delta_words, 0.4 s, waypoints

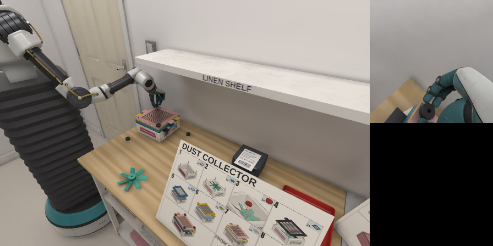R -180 531 1011, -1 100 0, 41 1 91, 25, tips 18 28 124, 24 66 125, 5 69 125, -10 40 59, -22 40 53. Base. Camera 647, -1 55 83, 100 1 0

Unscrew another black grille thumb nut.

R left 2 away 2 cw 50 open 5t498497500i500503500m501501500r500501504l501500502 B500500501
